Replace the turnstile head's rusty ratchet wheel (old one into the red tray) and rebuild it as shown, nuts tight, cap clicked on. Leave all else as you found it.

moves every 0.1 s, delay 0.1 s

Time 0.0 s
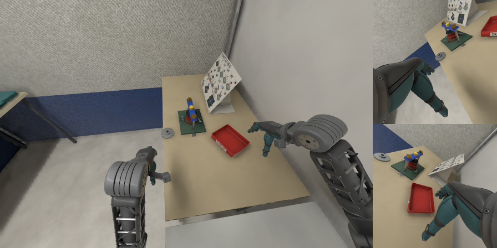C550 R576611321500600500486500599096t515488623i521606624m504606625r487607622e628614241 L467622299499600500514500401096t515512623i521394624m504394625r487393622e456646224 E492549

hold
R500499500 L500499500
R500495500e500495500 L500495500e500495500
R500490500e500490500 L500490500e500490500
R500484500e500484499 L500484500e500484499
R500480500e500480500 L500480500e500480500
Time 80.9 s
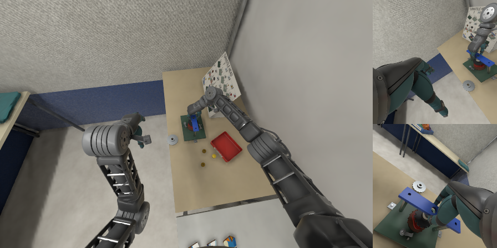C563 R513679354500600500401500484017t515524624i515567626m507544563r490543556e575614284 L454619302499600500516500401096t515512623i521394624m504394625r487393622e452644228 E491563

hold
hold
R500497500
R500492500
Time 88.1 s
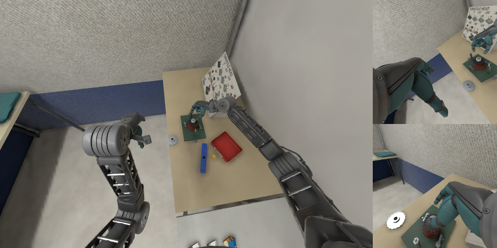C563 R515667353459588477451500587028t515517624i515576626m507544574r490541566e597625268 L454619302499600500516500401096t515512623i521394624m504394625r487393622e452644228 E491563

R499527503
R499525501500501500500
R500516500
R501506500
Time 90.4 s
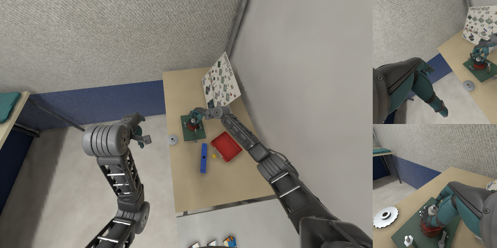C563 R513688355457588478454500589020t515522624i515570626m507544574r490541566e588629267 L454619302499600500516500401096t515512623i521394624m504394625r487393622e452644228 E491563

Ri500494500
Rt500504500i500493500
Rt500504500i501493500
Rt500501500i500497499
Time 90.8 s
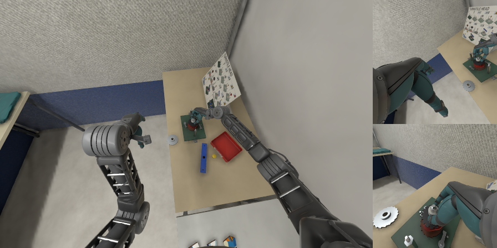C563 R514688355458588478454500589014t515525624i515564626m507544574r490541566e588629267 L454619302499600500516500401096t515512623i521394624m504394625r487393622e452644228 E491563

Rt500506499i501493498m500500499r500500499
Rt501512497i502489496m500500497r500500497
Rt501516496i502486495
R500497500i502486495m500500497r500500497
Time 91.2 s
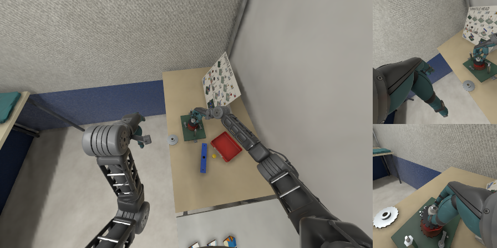C563 R514688355457588478454500589013t515525625i515562626m507544573r490541565e588629267 L454619302499600500516500401096t515512623i521394624m504394625r487393622e452644228 E491563

R500490500t501516496i502485495m500500497r500500497
R500479500m500500497
R501469500m500500497r500500497e514492503
R502467500
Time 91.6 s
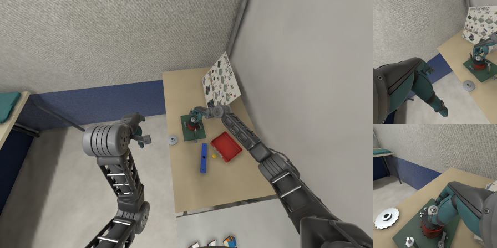C563 R513684355457588478454500589012t515526624i515561625m507544569r490541561e589629267 L454619302499600500516500401096t515512623i521394624m504394625r487393622e452644228 E491563

R505472499m500500497r500501497
R510484498
R517498497
R526514495m500500497r500501498
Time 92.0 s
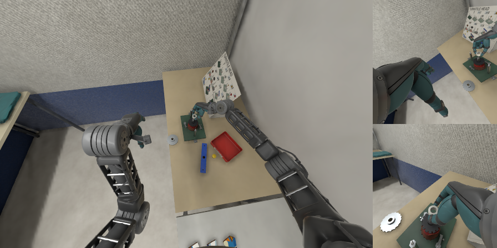C563 R515673355458588478454500589012t515526624i515561625m507544566r490541558e595626268 L454619302499600500516500401096t515512623i521394624m504394625r487393622e452644228 E491563

R533525493
R538531492
R540533493
R539534493
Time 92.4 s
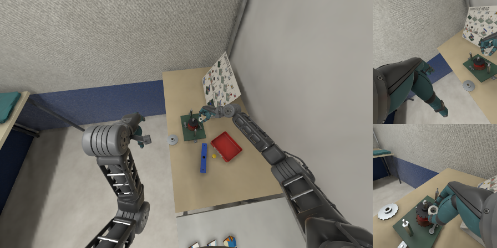C563 R530683352457588478454500589012t515526624i515561625m507544563r490542556e602628261 L454619302499600500516500401096t515512623i521394624m504394625r487393622e452644228 E491563

R538536493
R532539494
R524543496
R514540498
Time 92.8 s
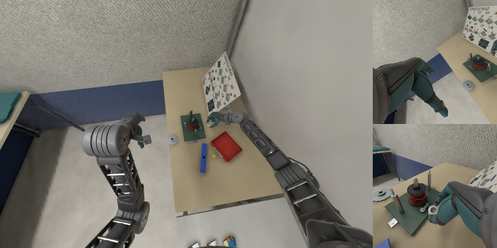C563 R543696350458588478454500589012t515526624i515561625m507544563r490542556e603629258 L455619302499600500516500401096t515512623i521394624m504394625r487393622e452644228 E491563

R507532499
R502519500
R500509500
hold
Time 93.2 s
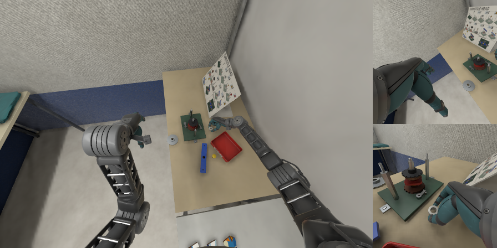C563 R546709349457588478454500589012t515526624i515561625m507544563r490542556e597632259 L454619302499600500516500401096t515512623i521394624m504394625r487393622e452644228 E491563

hold
hold
hold
R500501500
R500503500
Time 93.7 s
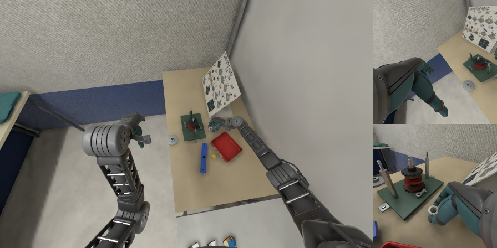C563 R546709349458588478454500589012t515526624i515561625m507544563r490542556e596632259 L454619302499600500516500401096t515512623i521394624m504394625r487393622e452644228 E491563

R500505501
R500505501
R500500500
hold
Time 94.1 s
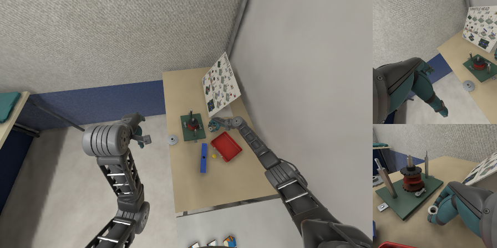C563 R546710349457588478454500589012t516526624i515561625m507544563r490542556e595632260 L454619302499600500516500401096t515512623i521394624m504394625r487393622e452644228 E491563

hold
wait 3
Rt501513497i502489497m500501500r500501500
Rt500505499i500496499r500501500
Rt500499500i500501500m500499500r500499500
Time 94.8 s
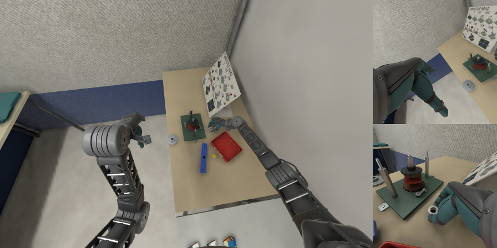C563 R546710349458588478454500589012t516526624i515561625m507544563r490543556e596632259 L454619302499600500516500401096t515512623i521394624m504394625r487393622e452644228 E491563

Rt500497500i500503500m500499500r500499500
Rt500495500i500504500
Rt500491500i500512500m500499503r500499504
Rt500491500i500510500m499499507r500499505
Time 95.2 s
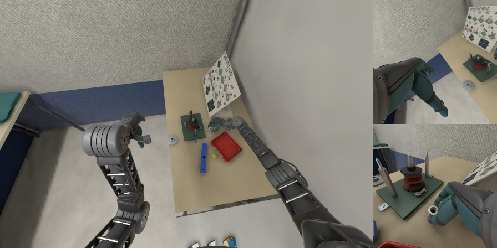C563 R546710349458588478454500589016t516523624i515565626m507544563r490542556e596632259 L454619302499600500516500401096t515512623i521394624m504394625r487393622e452644228 E491563

Rt499492500m499500509r500500506
Rt499498500m499500506r500499506
Rt500501500i500500499m500501504
R500499500t500502500i500499500m500500502r500499503
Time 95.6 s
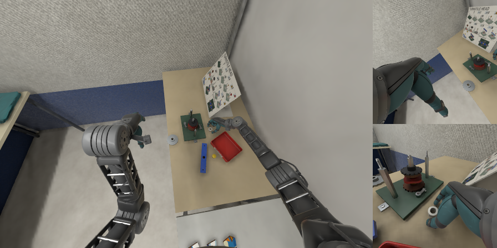C563 R546710349458588478454500589029t515515624i515575626m506543572r490541563e596632259 L454619302499600500516500401096t515512623i521394624m504394625r487393622e452644228 E491563

R500490500t499503500m500500502
R500479500t499503500
R500465500t500503500
R498456500
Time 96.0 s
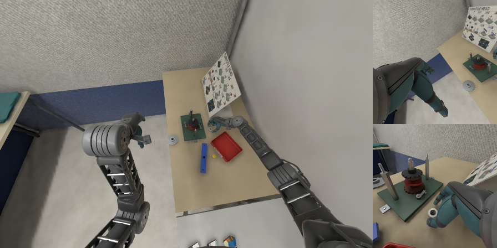C563 R546706349458588478454500589026t515517624i515574626m506543574r490540566e598632258 L454619302499600500516500401096t515512623i521394624m504394625r487393622e452644228 E491563

R488454502
R477459504t500501500
R465463506
R458466507
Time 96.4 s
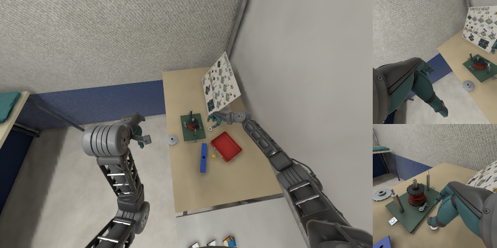C563 R542689350458588478454500589024t515519624i515574626m506543574r490540566e605628258 L454619302499600500516500401096t515512623i521394624m504394625r487393622e452644228 E491563

R455465509
R455467509
R460471508
R466480506
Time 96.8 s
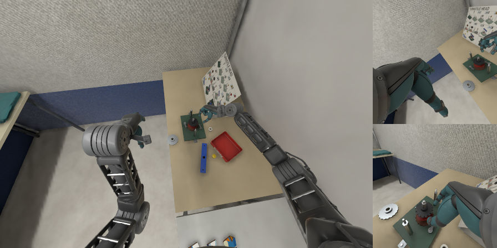C563 R525676353458588478454500589024t515520624i515574626m506543574r490540566e600627264 L454619302499600500516500401096t515512623i521394624m504394625r487393622e452644228 E491563

R476495504
R485511503
R493523501
R497527500
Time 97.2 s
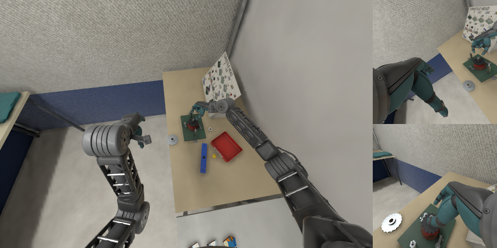C563 R514674355458588478454500589024t515520624i515574626m506543574r490540566e592627268 L454619302499600500516500401096t515512623i521394624m504394625r487393622e452644228 E491563

R500529500
R501529500e493504499
R500525500e494502500
R500519501
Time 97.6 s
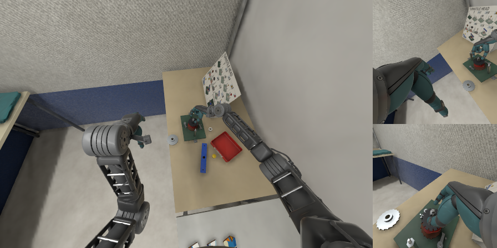C563 R514684355457588478454500589024t515520624i515574626m506543574r490540566e589629267 L454619302499600500516500401096t515512623i521394624m504394625r487393622e452644228 E491563

R500511500
hold
hold
hold
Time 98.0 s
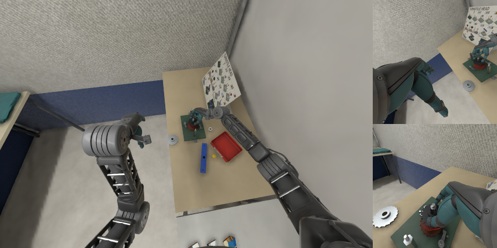C563 R514689355457588478454500589024t515520624i515574626m506543574r490540566e588629267 L454619302499600500516500401096t515512623i521394624m504394625r487393622e452644228 E491563

hold
R500501500
R500503500
R499504500
R499505500
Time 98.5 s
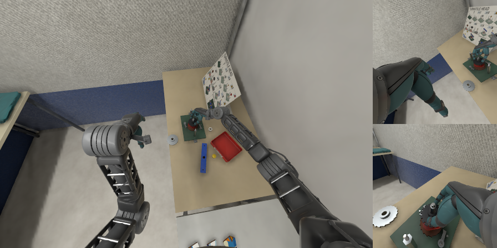C563 R514690355458588478454500589024t515520624i515574626m506543574r490540566e588629267 L454619302499600500516500401096t515512623i521394624m504394625r487393622e452644228 E491563

R500505500
R500500500
hold
hold
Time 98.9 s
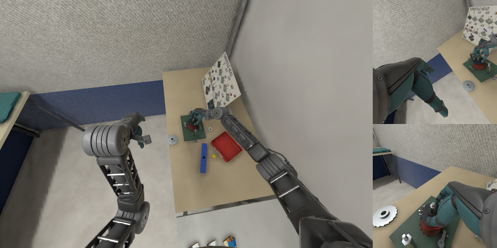C563 R514690355458588478454500589024t516520625i515574626m506543574r490540566e587629267 L454619302499600500516500401096t515512623i521394624m504394625r487393622e452644228 E491563

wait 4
Rt499500500
R500499500
hold
hold
hold
Rt500505500i499494500
hold
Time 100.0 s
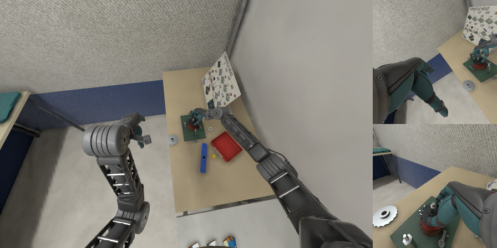C563 R514690355458588478454500589024t515520624i515574626m506543574r490540566e587629267 L454619302499600500516500401096t515512623i521394624m504394625r487393622e452644228 E491563

Rt501505500i500493500
Rt500505500i500493500
Rt500505500i500493500
Rt500499500i500493500
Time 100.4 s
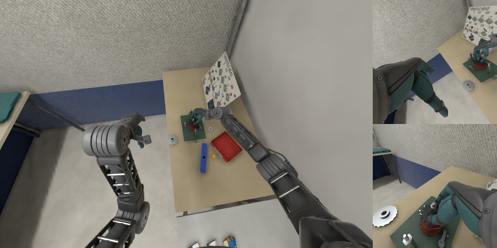C563 R514690355458588478454500589014t515525625i515566626m506543574r490540566e587629267 L454619302499600500516500401096t515512623i521394624m504394625r487393622e452644228 E491563

Rt500499500i501494500
Rt501508498i502492497
Rt501517496i502488495m500500497r500500497
Rt502522494i503484493
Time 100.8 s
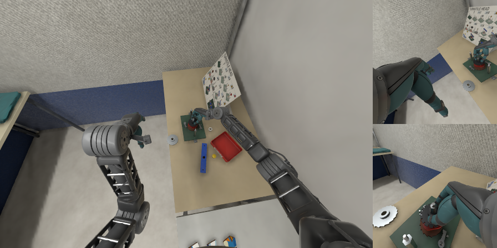C563 R514690355457588478454500589013t515525625i516561626m506543574r490540566e587629267 L454619302499600500516500401096t515512623i521394624m504394625r487393622e452644228 E491563

R500497500m500500497r500500497
R500492500t502519495m500500497r500500497
R500484500t502518495i502483494m500500497
R500476500m500500497r500500497
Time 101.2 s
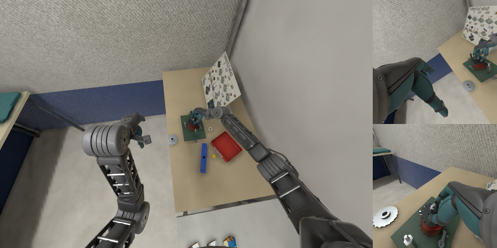C563 R514688355458588478454500589011t515527624i517562625m506543570r490540561e588629267 L454619302499600500516500401096t515512623i521394624m504394625r487393622e452644228 E491563

R500470500m500500497r500500497
R500467500
R502468500500501500500m500500497r500501498
R506470500500502500500
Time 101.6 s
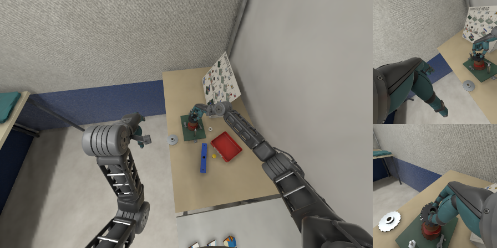C563 R514676355458588478454500589011t515527624i516562625m506543567r490540558e592627268 L454619302499600500516500401096t515512623i521394624m504394625r487393622e452644228 E491563

R514479500500504500500t503519495m500500497r500501498
R524493501499508500500
R535507501499512500500
R544517501500515500500t502518495m500501499r499502499
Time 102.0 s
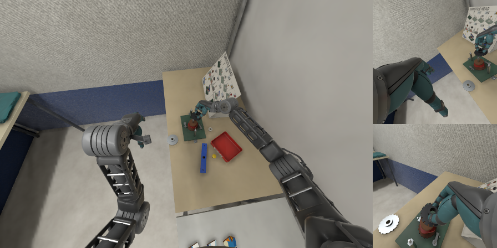C563 R520670356456588481461500592011t516527624i516562625m506543564r490542556e598626266 L454619302499600500516500401096t515512623i521394624m504394625r487393622e452644228 E491563

R549521502500517501500
R551522502500518501500
R551522503500518500500
R551523502500518500500
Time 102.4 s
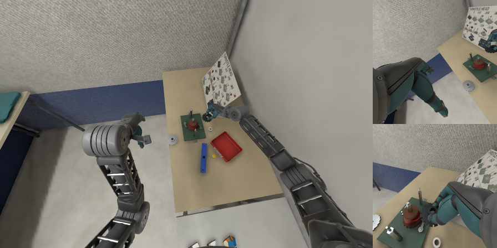C563 R540678357452587492484500599012t516527624i516562625m506544563r489543555e607627257 L454619302499600500516500401096t515512623i521394624m504394625r487393622e452644228 E491563

R548527502500517500500e514501482
R544533501500515500500
R534540502500512499500
R523546501500508500500
